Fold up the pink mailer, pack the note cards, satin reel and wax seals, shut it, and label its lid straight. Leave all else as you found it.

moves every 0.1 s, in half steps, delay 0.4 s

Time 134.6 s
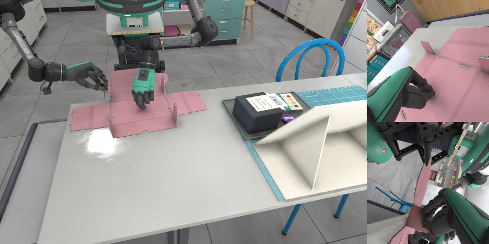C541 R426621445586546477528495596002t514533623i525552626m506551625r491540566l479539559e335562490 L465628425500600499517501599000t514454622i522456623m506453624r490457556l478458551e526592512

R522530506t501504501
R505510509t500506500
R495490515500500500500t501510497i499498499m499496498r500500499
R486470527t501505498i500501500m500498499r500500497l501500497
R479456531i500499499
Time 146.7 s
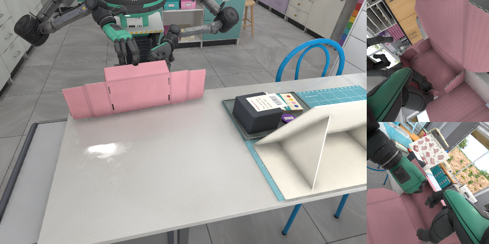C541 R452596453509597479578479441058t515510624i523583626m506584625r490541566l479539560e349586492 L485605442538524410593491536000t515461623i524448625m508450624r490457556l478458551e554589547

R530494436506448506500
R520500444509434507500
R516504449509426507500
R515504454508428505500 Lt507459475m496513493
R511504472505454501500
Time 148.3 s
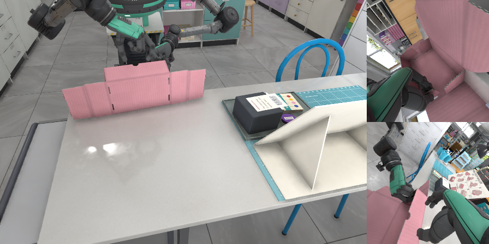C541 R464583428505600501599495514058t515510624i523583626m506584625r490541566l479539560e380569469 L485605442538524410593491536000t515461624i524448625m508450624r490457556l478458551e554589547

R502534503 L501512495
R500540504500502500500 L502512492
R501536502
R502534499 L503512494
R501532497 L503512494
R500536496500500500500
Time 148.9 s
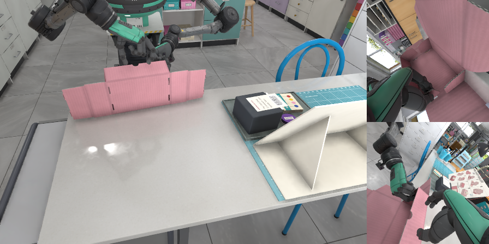C541 R464587428505600501599495513058t515510624i523583626m506584625r490541566l479539560e379571470 L486605442538524410593490536000t515461624i524448625m508450624r490457556l478458551e554589547

R499540494
R500534496t498503501 L501500495502500499500
hold
Rt496504501
R498534497
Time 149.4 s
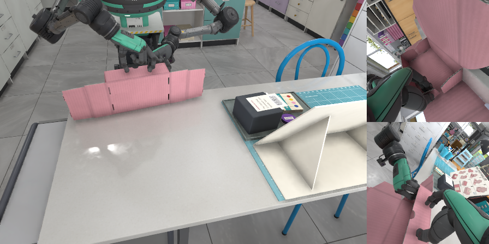C541 R464594428505600500599495513060t517508624i523583626m506584625r490541566l479539560e379574471 L486607441538525411593490537000t517461624i524448625m508450624r490457556l478458551e554589547

Rt496505501 Lt503468483i495517491m497512494
R498534497501500495500 Lt501488496i498506498m499504499
Rt496506501 Lt500501500i499500500m501499500
L500500496t500501500i499499500m505498500
Rt496506500 Lt499502499i500499499m502498499
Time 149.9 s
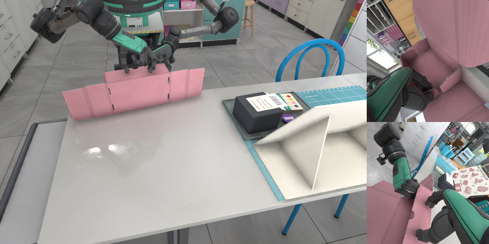C541 R465594428503600500599497513060t516508624i523583626m506584625r490541566l479539560e379574471 L486607441538525411593490536000t517461623i524448625m508450624r490457556l478458551e554589547

Lt499502499i500498499m501498499
Rt496507500 Lt499505500i500494500m501493500r500501501l500501501
Rt495507500 Lt499511501i501488500m500487501r500502505l500502504
Lt499512501i500487500m500486501l500501503
Rt495508500 Lt499508501m499490501r500501510l501502503
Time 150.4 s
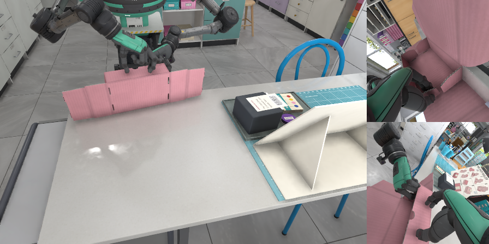C541 R465594429502600499599498512060t516508625i523583626m506584625r490541566l479539560e379574471 L486607441538525411593489536002t517463624i524446626m509448624r490457556l478458551e554589546

Lt499503500m498495500r500500508l501501504
Lm498498500r500499508l501501504
Lr500499505l500499503
Rt496508500 Lr500500503l500500502
Lr500500502
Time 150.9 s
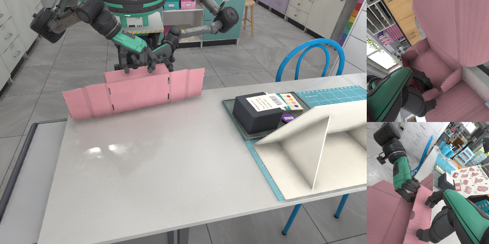C541 R464594429502600499599498512059t515509625i523583626m506584625r490541566l479539560e379574471 L486607441538525411593489536028t516475624i524432625m509433625r490460562l478460555e554589546

L501502497r500501500
Rt497509500 L499502503
L493500516r500501499
L490500529r500500499
L485498541r500500498
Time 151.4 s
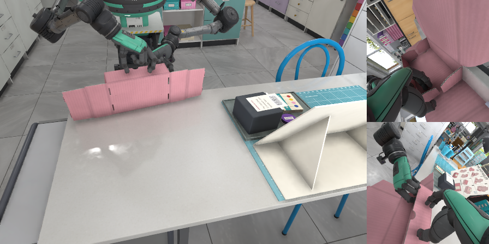C541 R464594429502600499599498512059t514509624i523583626m506584625r490541566l479539560e379574471 L486607441538525411593489536030t515475624i524431625m507431625r490460571l479461560e554589546

L482496548503500501500t500504500i500496500m500496500r500500498
L490494546509496507500t500509500i500491500m500491500r500500498
Rt497509499 L502492534519492512500t500514500i500486500m500486500r500500498
Rt498509499 L520490514535486524500t500517500i500483500m499484500
L535484500549480536500t500518500i500482500m499483500
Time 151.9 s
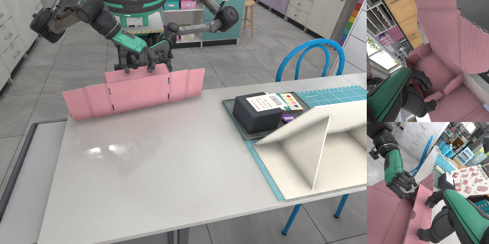C541 R464594429502600499599498512058t514510624i523583626m506584625r490541566l479539560e379574471 L483606449538525411593489536030t515476624i524431625m507431625r490460569l479461560e555589550

Rt498509500 L550470503560476546500t500516500i500485500m500485500
L561452508565472550500
L566438501564466553500
Rt498509501 L568430485559462553500
L564438460549462548500
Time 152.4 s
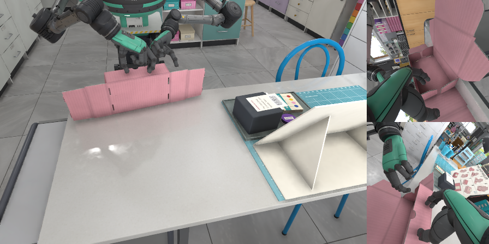C541 R464594428502600499599498512058t515510623i523583626m506584625r490541566l479539560e379574471 L489602457538562431588498547079t515500624i524406625m506406625r490460567l479461560e560581549

L560456432540464539500
L554476407529466534500
L548490397520468525500
L532500428511480514500
Rt497510501 L511504468503492505500
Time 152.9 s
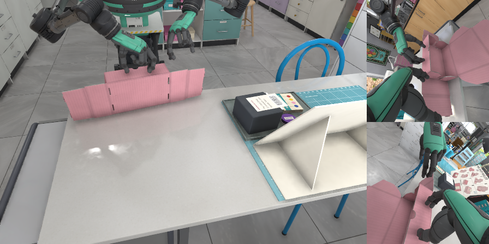C541 R464594429502600499599498512058t515510624i523583626m506584625r490541566l479539560e379574471 L503589455518595475570505571088t515505624i524402625m507402625r490460567l478461560e564571545

hold
Rt497510500
hold
hold
L503504494
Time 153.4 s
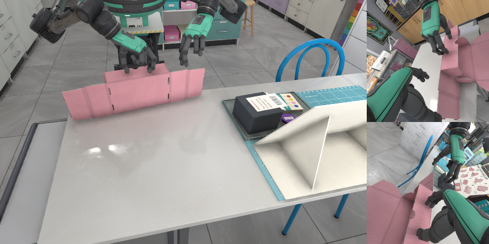C541 R464594429502600499599498512058t515510625i523583626m506584625r490541566l479539560e379574471 L510586440505599490556505583088t515505624i524402625m507402625r490460567l479461560e558574531

L504506491
L505508488
Rt496510499
hold
hold
L501504495
